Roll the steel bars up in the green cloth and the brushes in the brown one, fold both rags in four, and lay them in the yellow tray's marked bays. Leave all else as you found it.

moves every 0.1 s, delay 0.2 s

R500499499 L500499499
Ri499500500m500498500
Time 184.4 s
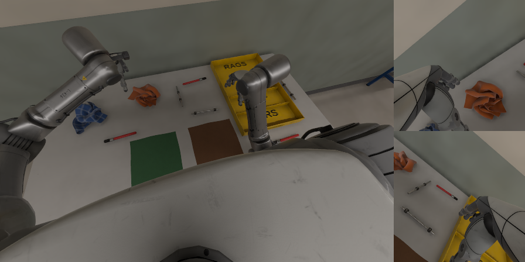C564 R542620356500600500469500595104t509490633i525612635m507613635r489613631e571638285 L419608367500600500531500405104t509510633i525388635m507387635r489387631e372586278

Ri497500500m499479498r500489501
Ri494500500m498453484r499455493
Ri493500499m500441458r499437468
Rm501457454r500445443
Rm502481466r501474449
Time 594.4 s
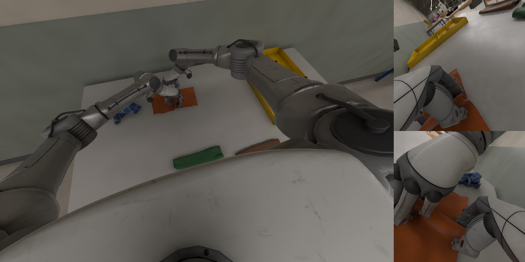C565 R461662398499600499403499478017t516534633i525568635m507567635r489544567e541574351 L467662371501600500403501477016t516467633i525434634m506434634r489456563e399597293

Lm500501500r500500503
Rr500500501 Li501500500r500501503
R501499498t499500500i500499500m500499500r500500501 Lt500499500i501501500m500502500r500501503
R501497498t500505499i500497500m500497500 L500499499t500494498i500504499m500504499r500500501
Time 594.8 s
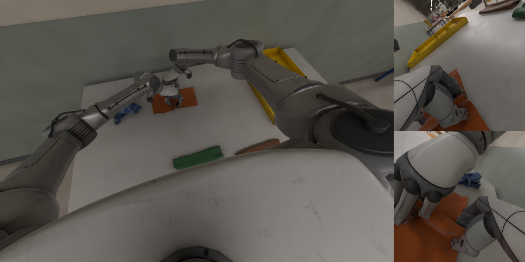C565 R460662398499600500403499478017t516534634i525568635m507567635r489544568e541574351 L467662371501600500403501477016t516467634i525435635m506435634r489455566e399597293

R501496499t501511497i499494499m500494498r500501497 L500497498t501488496i499506498m500506498r500499498
R500496499t501515495i499493498m499493497r500500497 L500497499t501486496i499507498m500507498r500500497
Rt501512496i499494498m499493498r500500497 L500497499t500490497r500500497
Rt500507498i500496499r500500497 Lt500493498i499504499r500499497
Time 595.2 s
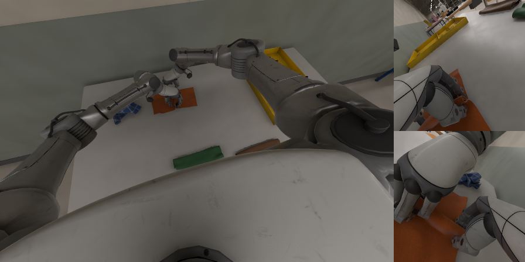C565 R461661398499600500403499478003t518543631i524562634m507562633r489544567e542574351 L467661371501600500403501477002t517459631i525440633m506440633r489455565e398596293

Rt499506498 Lt500492498i499504499m500504499r500499497
Rt500506498i500496499m500497499r500501497 Lt500492498i499505499r500499497
Rt500507498i499495499m500496499r500501497 Lt500491498m500505499r500499498
Rt500507498 Lt500491497i499506498
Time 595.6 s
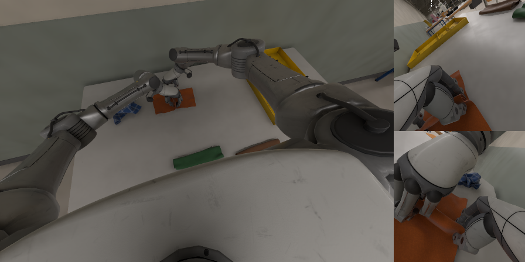C565 R461661398499600500403499478000t518545631i525562634m506560633r489545564e542574351 L467661371501600500403501477001t517458632i525440634m507441634r489454562e398596293

Rt500508498i499495499r500501498 Lt500490497i499507498m499506498
Rt500509497i500494498m500495498 Lt500489496
Rt500509497r500501499 Lt500489496
Rt500509497i499493498 Lt501489496m500506497
Rt500509497 Lt501488496
R501498497t500510497m500495498 Lt501488496
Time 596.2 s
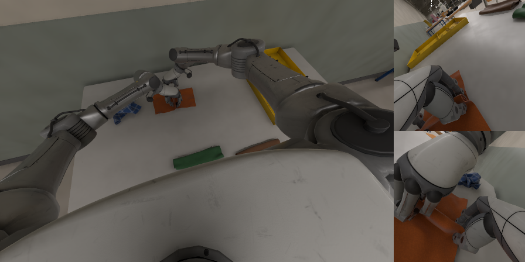C565 R461661398499600499403499478000t518545632i525561635m506559634r489546560e542574351 L467661371501600500403501477001t517459632i525441635m506442634r489454561e399596293

Rt500510497m500494498 Lt501488496
Rt500510496i499493498 Lt501488496i499507497
Rt500511496 Lt501488496
Rt501511496i499492497m500494497 Lt501488496
Rt501511496 Lt501488496i499507498
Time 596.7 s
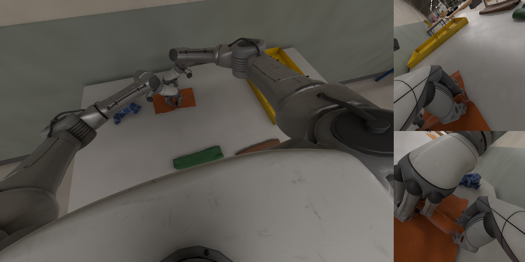C565 R461661398499600499403499478000t518544633i525560635m507559634r489546560e542574352 L467661371501600500403501477001t517458633i525441635m507442634r489454561e399596293

Rt501511496m499493497 Lt501488496
R500498498t501512495 L500498499t501488496
R500495498t501512496 L500496499t501488496m500507497
R501491499t501512496m500494497 L500492499t501488495i498507497
R501488499t501511496 L500488498t501487495
R500485498t501512495 L501485498t501487495i498508497e496491504
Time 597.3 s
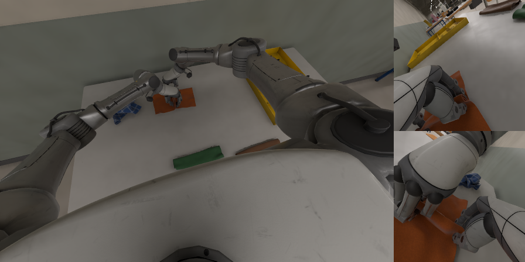C565 R461659397499600499402499478000t518545633i525560635m506558634r489546560e543573352 L467660371501600500403501477001t517459633i525442635m507442634r489454561e398596293

R500481498t501512495 L501482498t501487496
R500478498t501512495 L500479499t501487496
R501477499t501512495e502487503 L499478499t501487495
R500477499t501512496e500486503 L501477498t501487495m499507497
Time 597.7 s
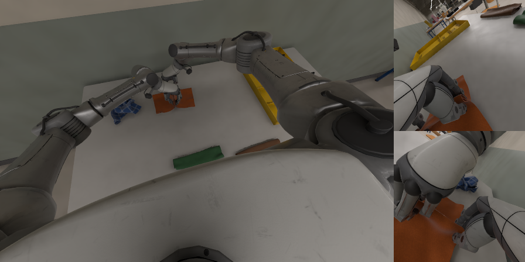C565 R461652397499600500402499478000t518545633i525560635m507558634r489546560e546568353 L467652371501600500403501477000t517459633i525442635m507442634r489454561e395592294

R501477499t501512496 L501477498t501487495
R501478497t501512496 L501478498t501487495
R502477498t501512495 L501478498t501487495
R502478497t501512495 L502478497t501487495m499507497
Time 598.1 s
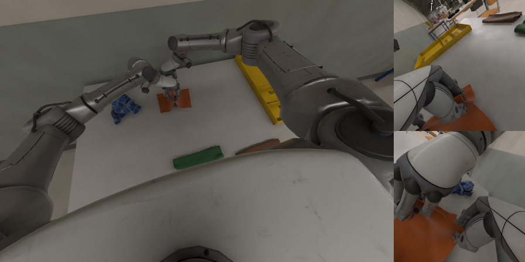C565 R461643397499600500402499478000t518545633i525560635m507558634r489546560e549561355 L467643370501600500403501477000t517459633i525442635m507442634r489454561e393588294

R503478496t501512495 L503478497t501487496
R504479495t501512495 L504479496t501487496
R504479495t501512495e503485502 L504480495t501486496
R504480495t501512496e502485502 L504480495t501486495
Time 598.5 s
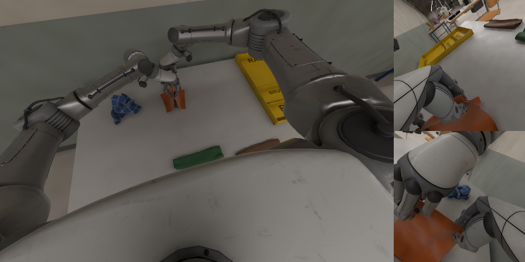C565 R462635396499600500403499478000t518545633i525560635m507558634r489546560e553556356 L468635369501600500403501477000t517459633i525442635m507443635r489454561e391585295

R504479495500500499500t501512496e504489501 L504480495t501486495
R505481495t501512496e506493500 L505481495500500501500t501486495i499509497m499508496
R504481495t501512495e505492500 L505481496t501486495
R504483495t501512495i498492497e503490500 L504483496t501486495
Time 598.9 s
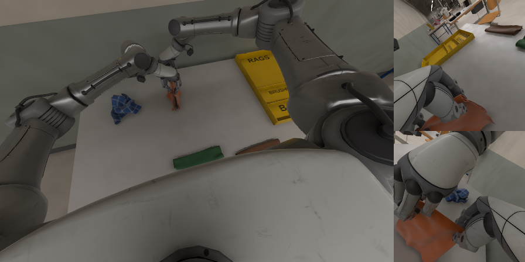C565 R464626395500600500402500478000t518545633i525560635m507558634r489546560e557549356 L470627368501600500403501477000t517459633i525442635m507442635r489454561e390581296

R503486495t501512495 L503486496t501486495
R503488497t501512495 L502489496t501486495
R502492497t501512495 L502492497t501486495
R501494498t501512496 L501494498t501486495
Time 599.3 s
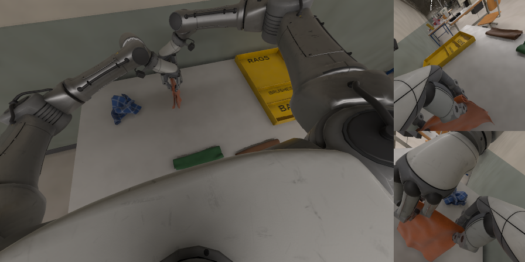C565 R465622394500600500402500478000t518545633i525560635m507558634r489546560e560546357 L471622367500600500403500477000t517459633i526442635m506442635r489454561e389579297

Rt501512496 Lt501486495
Rt501512496 Lt501486495
Rt501512495 Lt501486495
Rt501512495 Lt501486495
